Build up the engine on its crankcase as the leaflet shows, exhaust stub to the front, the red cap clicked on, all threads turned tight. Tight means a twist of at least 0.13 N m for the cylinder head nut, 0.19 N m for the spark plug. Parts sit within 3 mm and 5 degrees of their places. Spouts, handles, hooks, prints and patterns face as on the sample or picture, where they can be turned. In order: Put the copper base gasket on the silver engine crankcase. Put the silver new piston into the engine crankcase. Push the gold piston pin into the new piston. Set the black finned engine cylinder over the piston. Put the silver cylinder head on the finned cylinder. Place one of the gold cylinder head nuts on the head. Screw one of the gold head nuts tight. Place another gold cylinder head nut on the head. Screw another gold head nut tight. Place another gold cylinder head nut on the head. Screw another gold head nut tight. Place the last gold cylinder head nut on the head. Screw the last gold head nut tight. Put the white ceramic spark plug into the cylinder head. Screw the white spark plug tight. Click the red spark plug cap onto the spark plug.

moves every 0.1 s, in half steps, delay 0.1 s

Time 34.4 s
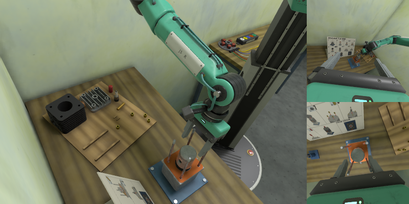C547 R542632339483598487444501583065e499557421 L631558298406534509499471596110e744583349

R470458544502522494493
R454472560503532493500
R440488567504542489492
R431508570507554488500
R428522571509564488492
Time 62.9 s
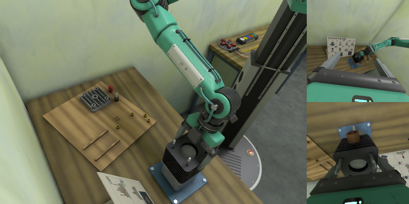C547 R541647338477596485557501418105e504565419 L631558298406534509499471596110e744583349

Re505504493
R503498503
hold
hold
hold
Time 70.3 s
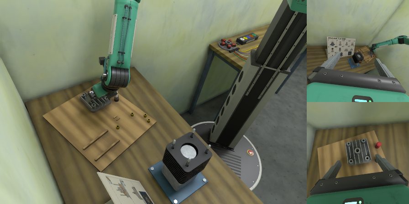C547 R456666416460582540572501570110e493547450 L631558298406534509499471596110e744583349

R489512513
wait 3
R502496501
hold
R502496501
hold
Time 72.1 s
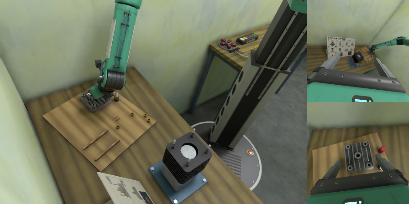C547 R453672420459582540571500571110e494551449 L631558298406534509499471596110e744583349

R487532518
R490526515
R495514509
hold
hold
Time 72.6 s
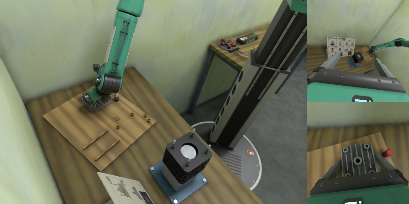C547 R449679423459582541571500571110e497557447 L631558298406534509499471596110e744583349

R502496501499500502482
hold
R502498501500500500500
hold
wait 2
R504474500
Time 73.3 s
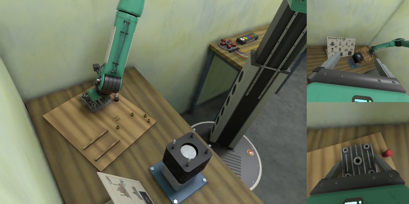C547 R449679423459582540571501571100e497557447 L631558298406534509499471596110e744583349

R507450498499496497500
R508426497499494497500
R516414491499492497500
R525414484499488497500
R531418480499486497500
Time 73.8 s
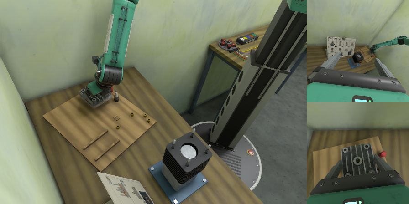C547 R451667422459583538568500573100e492546452 L631558298406534509499471596110e744583349

R542422473500484496500
R549420465498480495500
R561420457498474495500
R569424453498468493500
R577430450497464492500
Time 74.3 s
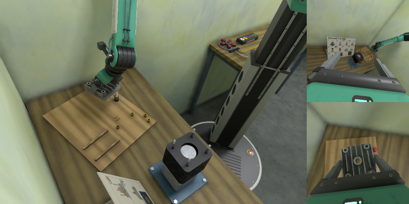C547 R463648413457586529554499584100e488530459 L631558298406534509499471596110e744583349

R578434446496460494500
R581440443496456494500
R584446442495452496500
R585450440496452499500
R587452439496452500500
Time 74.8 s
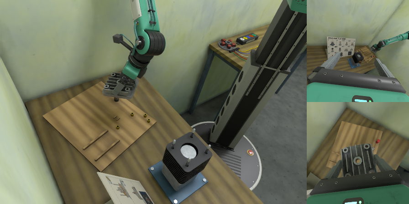C547 R483632399455589509518499598100e488523461 L631558298406534509499471596110e744583349

R587456439495452502500
R589460440496452505500
R592464438497456507500e500536466
R592466438497460507500
R592470437497466507500
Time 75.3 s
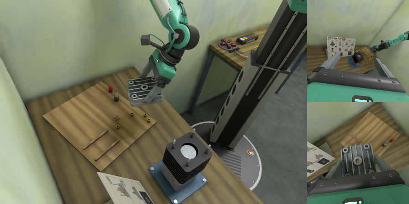C547 R505622382453587486475502597100e488528457 L631558298406534509499471596110e744583349

R594476439497470507500
R594480439497474507500
R590484442497478507500
R583494450498482506500
R569504460498486506500
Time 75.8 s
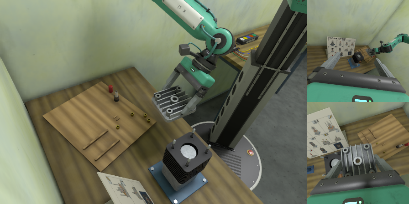C547 R529618365453584472450501587100e491545443 L631558298406534509499471596110e744583349

R549508472499490504500
R535506481499494502500
R523504490
R517502494497498501500
R511500498
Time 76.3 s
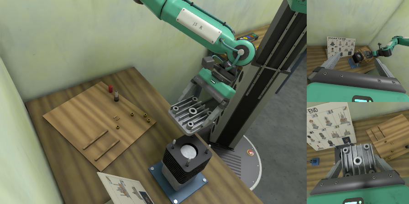C547 R541620357453582468443500582100e497556432 L631558298406534509499471596110e744583349

R509498499499498502500
hold
R504494501
hold
hold
hold
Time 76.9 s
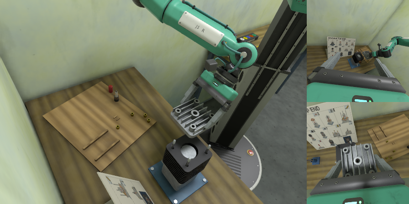C547 R542621357453582467442500582100e497557431 L631558298406534509499471596110e744583349

hold
R502496505
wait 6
R501492481
R498492459
R497494441
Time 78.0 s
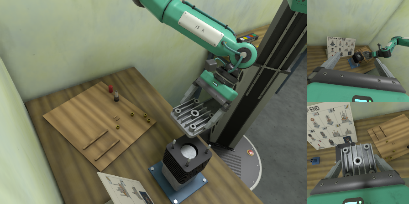C547 R542621356453582467442500582100e498558431 L631558298406534509499471596110e744583349

R497494435497500501500
R496492437
R497492445497500501500
R500498466
R501506485
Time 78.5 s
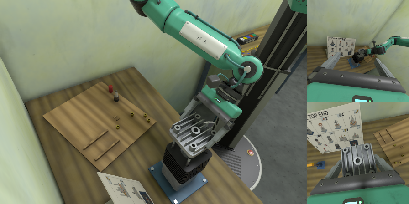C547 R541621338453582467443500582100e501561420 L631558298406534509499471596110e744583349

R503508499
R503506503
R503504503
R501506503
R501506503
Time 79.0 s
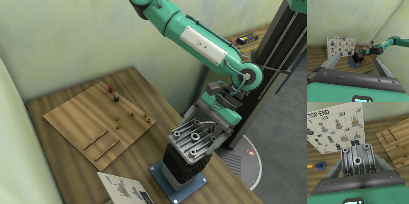C547 R541624337453582467443500582100e502562420 L631558298406534509499471596110e744583349

R501504503
hold
hold
hold
R503508503
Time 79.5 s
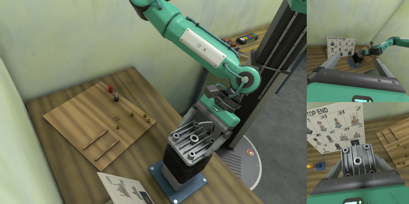C547 R540626337453582467443500582100e502562420 L631558298406534509499471596110e744583349

R503522503
R503528503
R504522501
R504514501
R501510503
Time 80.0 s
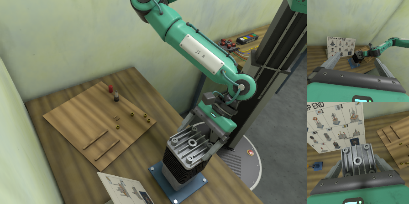C547 R540633337453581467443500582100e504565420 L631558298406534509499471596110e744583349

R503508503
R503506503
R501502503
R501498503
hold
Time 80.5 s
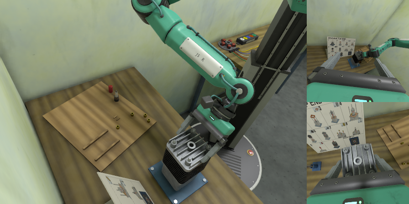C547 R541635337453581467443500582100e505566420 L631558298406534509499471596110e744583349

hold
R501498503500500500510
R501496503
hold
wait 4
R510480508
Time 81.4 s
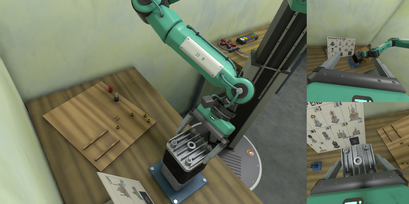C547 R541635337453582467443500582110e505566420 L631558298406534509499471596110e744583349

R518460515
R523446519
R520440520500500500497
R512438519500502500500e487478495
R498440523500504500486
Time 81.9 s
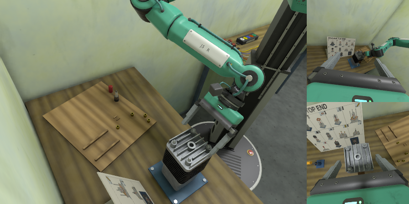C547 R544625340453582467443500582107e503564420 L631558298406534509499471596110e744583349

R483454534
R474470546499502502484
R467490560499504502500
R462510571499506502480
R457532580499508502500
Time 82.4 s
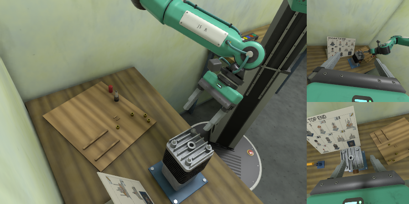C547 R540615350451581468445500584077e497556428 L631558298406534509499471596110e744583349

R454546581499510502478
R453554580499512502500
R454560577499512502494
R457564576501512503500
R457566574500514504500
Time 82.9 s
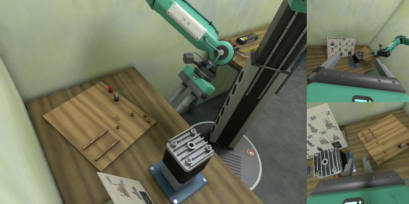C547 R527630373447580472454500589030e493549447 L631558298406534509499471596110e744583349

R458568572499514504500
R459570570499512504500
R457570569499512504500
R457570567499510504500
R459572564499508502500
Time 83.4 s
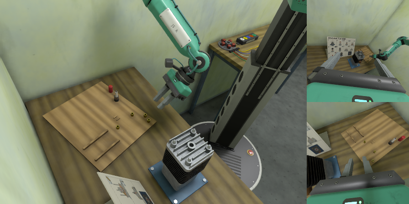C547 R515648391441578478464500593030e494549454 L631558298406534509499471596110e744583349

R458576561499508502500
R457576557497508501500
R458574548
R466560534500502500500
R474544522500502500500e507516492
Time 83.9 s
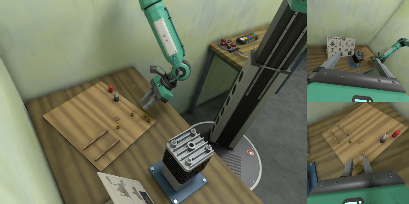C547 R504667404439577480469501595030e496553457 L631558298406534509499471596110e744583349

R487520512
R497504503
hold
hold
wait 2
R502498501
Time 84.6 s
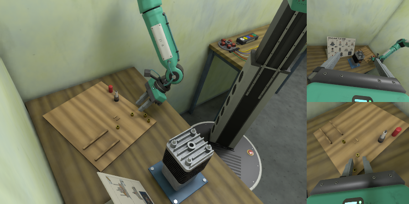C547 R500673407439577481470500595030e497555456 L631558298406534509499471596110e744583349

hold
hold
R502498501
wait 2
R491512496501500503497
R478528492501502503492
R472536489
R471534491
R478528492
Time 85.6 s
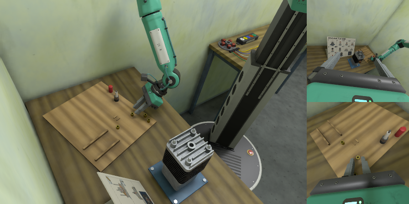C547 R496678405438576482471500596022e498558454 L631558298406534509499471596110e744583349

R482520496
R493510497
hold
hold
R501498503500500500486
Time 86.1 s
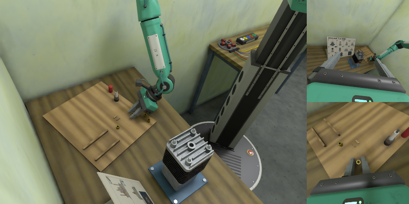C547 R492683404438576482471500596022e500561453 L631558298406534509499471596110e744583349

hold
hold
hold
R500498500500500500496
hold
hold
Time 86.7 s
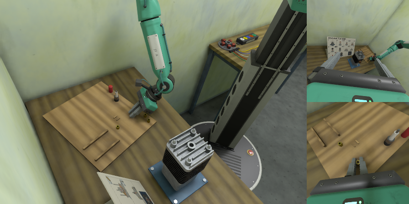C547 R492683404438577482471500596012e500561453 L631558298406534509499471596110e744583349

hold
R504478500
R507456494500498500500
R515434478500496500500
R525422462500494500500
R536418450500492500500
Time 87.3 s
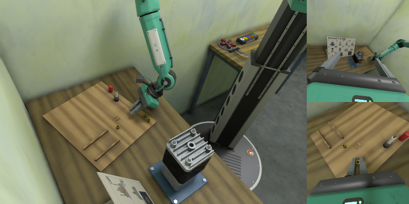C547 R494673400439577480469500595012e496554454 L631558298406534509499471596110e744583349

R541422443500488500500
R542424435501486498500
R545426432501484498500
R546426430500480500500
R546430430500478500500
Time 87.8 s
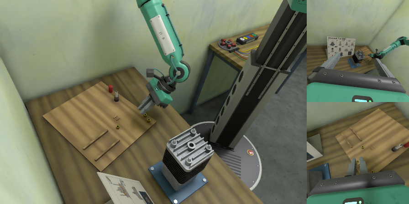C547 R503655386442577475459499591012e493548452 L631558298406534509499471596110e744583349

R546432428500478500500
R549434427498478499500
R550434425497480501500e497500463
R550436425499482502500
R550440423499484502500
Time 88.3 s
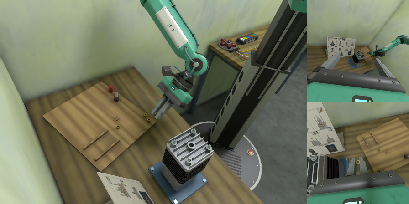C547 R516637366448577464443499582012e492547446 L631558298406534509499471596110e744583349

R552446424500486500500
R547456432499490502500
R539470442497492501500
R529486457
R519496471500496500500
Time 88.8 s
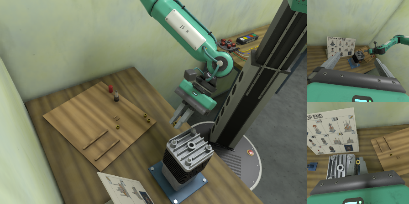C547 R528625347451577458434499575012e494552434 L631558298406534509499471596110e744583349

R513500482
R511500487
R509500493
R506500496
R503500499
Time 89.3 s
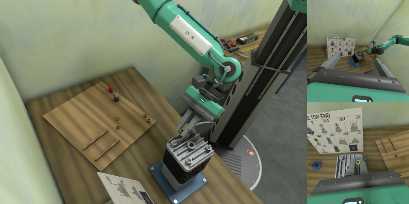C547 R531625341452577457432499574012e496555429 L631558298406534509499471596110e744583349

hold
hold
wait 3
R500498504
hold
hold
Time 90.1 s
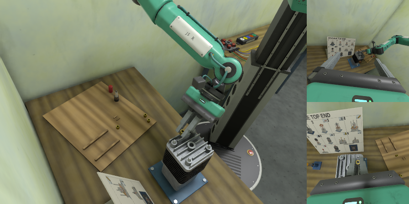C547 R531625341452577457432499574012e496555429 L631558298406534509499471596110e744583349

hold
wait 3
R487502489498498499500
R474506479
R475510480
R485512488
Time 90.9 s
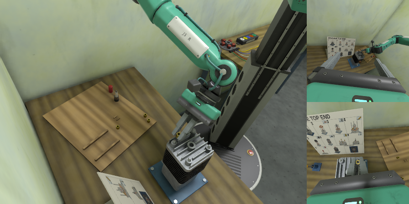C547 R528626339453577456432499573012e496554429 L631558298406534509499471596110e744583349

R495512496
R499510502
R503510503
R502512501
hold
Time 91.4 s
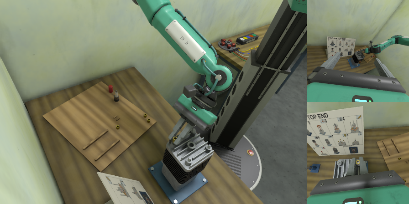C547 R527630338453576456432500573012e497555428 L631558298406534509499471596110e744583349

hold
R502500501498500499515
hold
hold
hold
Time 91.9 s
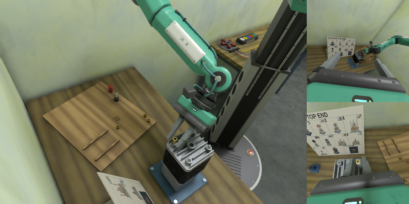C547 R527630337453576456432500573027e497556428 L631558298406534509499471596110e744583349

R501498503503500499500
R501496503509500493500
R501496503517500483500
R502498505525500473500
R504500506530500466500
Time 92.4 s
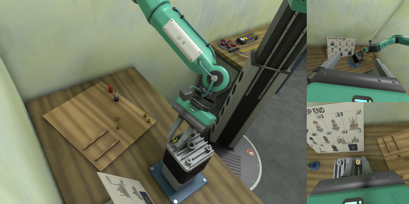C547 R527630338460584463432500573027e496554428 L631558298406534509499471596110e744583349

R507502505533500463500
R505500504532500465500
R505500504529500468500
R505500504526500471500
R505500504523500474500
